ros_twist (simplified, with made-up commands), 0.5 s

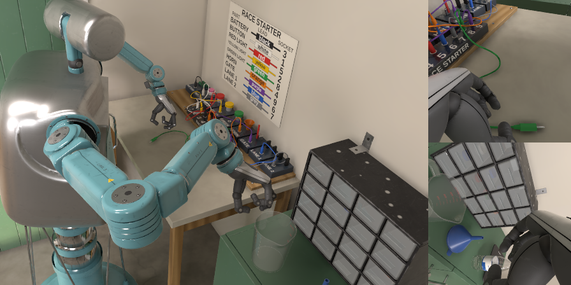R 477 -370 296, 4 -50 -87, 100 9 0, 12, tips 17 28 107, 17 66 108, 7 43 74. L 329 393 44, -40 -40 -82, -89 37 26, 12, tips 17 -28 107, 18 -66 107, 7 -44 74. Base. Camera 174 -1029 994, 22 79 -58, 98 -20 9

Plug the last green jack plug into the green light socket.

right_twist: {linear: {x: 0.000, y: 0.000, z: 0.000}, angular: {x: 0.00, y: 0.00, z: 0.00}}
right_gripper: {position: 0.012}
right_thumb: {thumb_x: 0.000, thumb_y: 0.000, thumb_z: 0.000}
right_index: {index_x: 0.000, index_y: 0.000, index_z: 0.000}
right_middle: {middle_x: 0.000, middle_y: 0.000, middle_z: 0.000}
left_twist: {linear: {x: 0.005, y: 0.006, z: -0.030}, angular: {x: -0.29, y: -0.26, z: -0.56}}
left_gripper: {position: 0.012}
left_thumb: {thumb_x: 0.000, thumb_y: 0.000, thumb_z: 0.000}
left_index: {index_x: 0.000, index_y: 0.000, index_z: 0.000}
left_middle: {middle_x: 0.000, middle_y: 0.000, middle_z: 0.000}
cmd_vel: {linear: {x: 0.000, y: 0.000}, angular: {z: 0.000}}
